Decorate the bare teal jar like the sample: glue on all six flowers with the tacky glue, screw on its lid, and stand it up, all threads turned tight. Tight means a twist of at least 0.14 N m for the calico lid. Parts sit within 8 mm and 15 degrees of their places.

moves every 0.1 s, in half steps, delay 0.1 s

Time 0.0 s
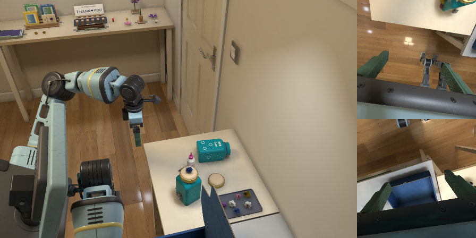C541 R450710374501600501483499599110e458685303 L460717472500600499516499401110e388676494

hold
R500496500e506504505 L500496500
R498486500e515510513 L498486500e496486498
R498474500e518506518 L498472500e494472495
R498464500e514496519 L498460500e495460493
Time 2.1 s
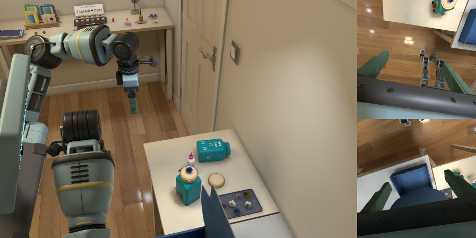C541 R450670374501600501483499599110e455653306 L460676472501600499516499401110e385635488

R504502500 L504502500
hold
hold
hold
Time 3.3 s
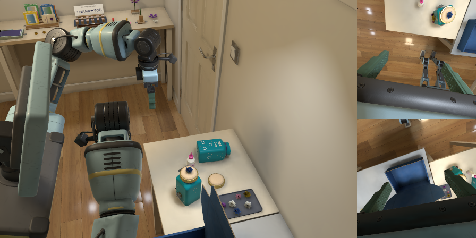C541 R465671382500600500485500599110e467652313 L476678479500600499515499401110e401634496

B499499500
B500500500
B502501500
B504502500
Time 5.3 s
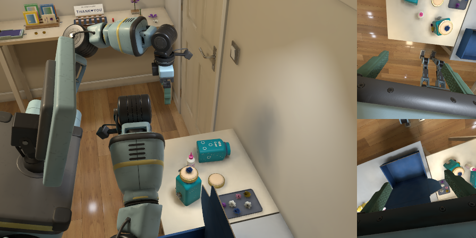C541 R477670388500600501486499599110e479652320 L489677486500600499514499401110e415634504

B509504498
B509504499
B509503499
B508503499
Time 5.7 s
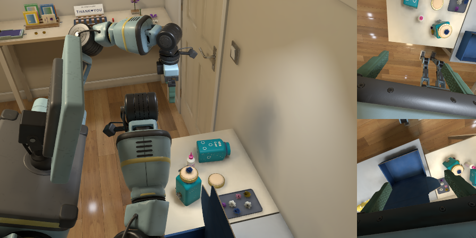C541 R480670390500600501486499599110e483652322 L493677487500600499513499401110e419634506

B508503499
B507503499
B506503499
B506503499
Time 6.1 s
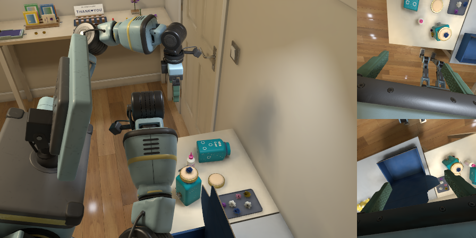C541 R483670391500600501487499599110e486652323 L496677488500600499513499401110e423634507

B505503499
B504502500
B504501500
B503501500
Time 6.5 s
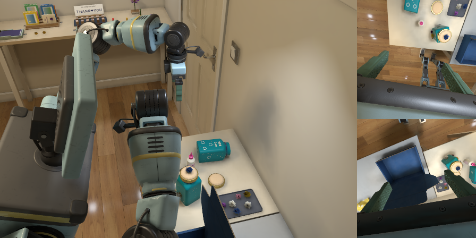C541 R484670392500600501487499599110e487652324 L498677490500600499513499401110e425634508

B502501499
hold
hold
hold
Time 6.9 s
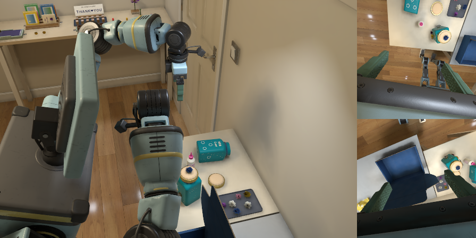C541 R485670392500600501487499599110e488652324 L499677490500600499513499401110e425634509

hold
hold
hold
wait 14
L502518500497486494460e494520524
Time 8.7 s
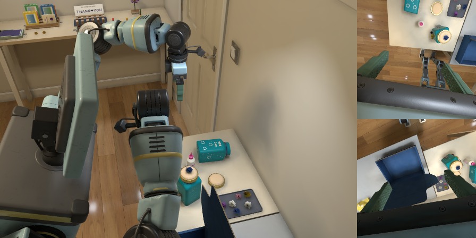C541 R485670392500600501487499599110e488652324 L499677490500600499513499401110e425634509

L504536502491472487460e484530539
L504542504489468485460e476528538
L502538504489468487462e473522530
L502540502487468487500
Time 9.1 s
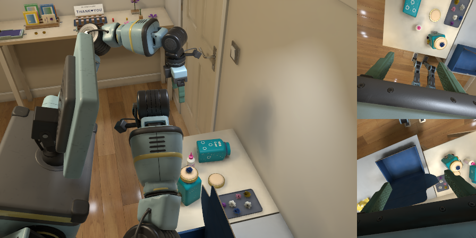C541 R485670392500600501487499599110e488652324 L499685490511599493534490407067e421640516

L504540500487468487500
L504540502485468487500
L504542504485468489500
L504540502483470488500
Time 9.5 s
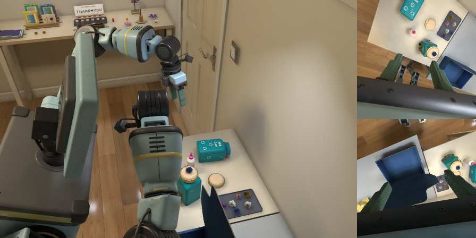C541 R485670392500600501487499599110e488652324 L500693490521597487552478418058e415645522

L504540502483470490500
L504540502483470490500
L504538504481470490500
L504538504481470490500
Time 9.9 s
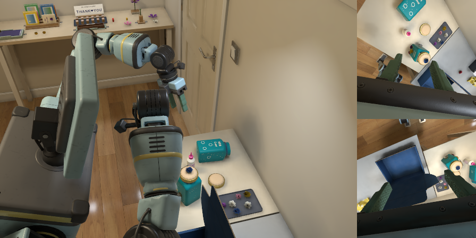C541 R485670392500600501487499599110e488652324 L501703490534592480568461438058e410652528

L504540504481470492500
L504540502479472492500
L502540502479472492500
L502540502477472492500
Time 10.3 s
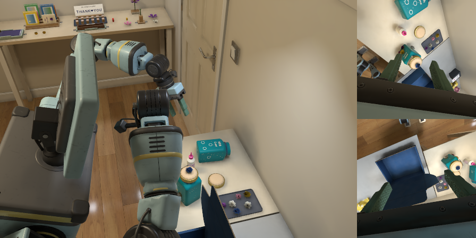C541 R485670392500600501487499599110e488652324 L501710491543587474576450459058e406660532

L504538504476472494500
L504540504476474494500
L502540504474474494500
L502540502474474496500
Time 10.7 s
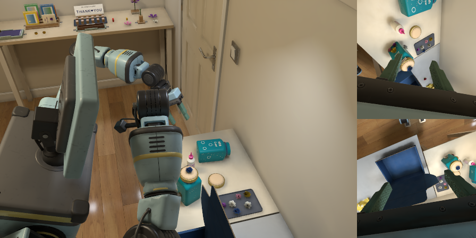C541 R485670392500600501487499599110e488652324 L502720491554578468580441489058e401671537

L502540504474476496500
L502540504474476496500
L502540504472476495500
L502540504470478495500e475618506
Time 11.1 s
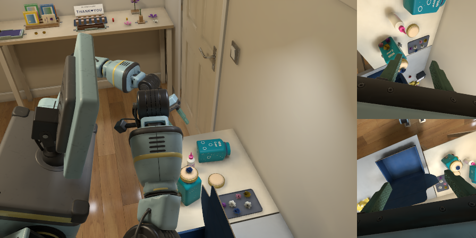C541 R485670392500600501487499599110e488652324 L503729491562569463577439516058e397687539

L500540504470478497500e478634494
L502540504470478497500e477618486
L502540502470480497500
L502538502470482497500
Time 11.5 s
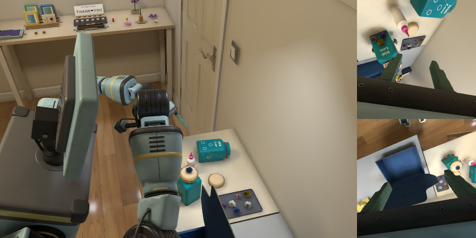C541 R485670392500600501487499599110e488652324 L503737492570559459572444542058e391713537

L502540502468482497500
L500540502468482499500
L500540504468484499500
L502538502466486499500
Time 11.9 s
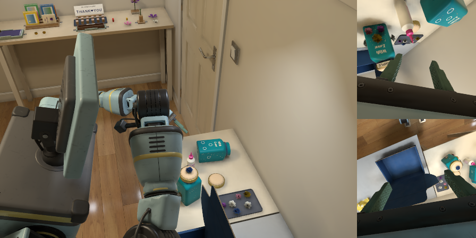C541 R485670392500600501487499599110e488652324 L503744492575548456565455561058e386727532

L500538502466486499500
L500538502468486499500
L500538502466488501500
L500538502464488501500
